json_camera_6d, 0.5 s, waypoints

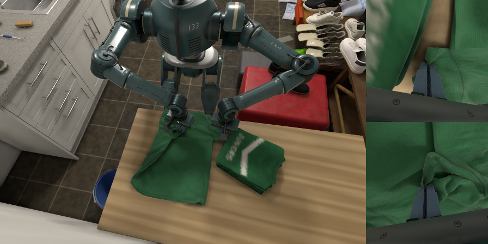R -3 30 992, 8 48 87, -91 -32 26, 2. L 183 50 975, 8 49 87, -91 -32 26, 3. Base. Camera 1738, -8 -48 -87
{"right": {"position": [-0.003, 0.030, 0.992], "rotation": [-0.409, 0.815, -0.411, -0.909, -0.323, 0.264], "gripper": 0.002}, "left": {"position": [0.183, 0.050, 0.975], "rotation": [-0.405, 0.812, -0.420, -0.911, -0.319, 0.262], "gripper": 0.003}, "base": [0.000, 0.000, 0.000]}

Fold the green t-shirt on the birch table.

{"right": {"position": [0.003, 0.033, 0.996], "rotation": [-0.409, 0.815, -0.411, -0.909, -0.323, 0.264], "gripper": 0.000}, "left": {"position": [0.184, 0.050, 0.975], "rotation": [-0.406, 0.812, -0.420, -0.910, -0.320, 0.262], "gripper": 0.003}, "base": [0.000, 0.000, 0.000]}
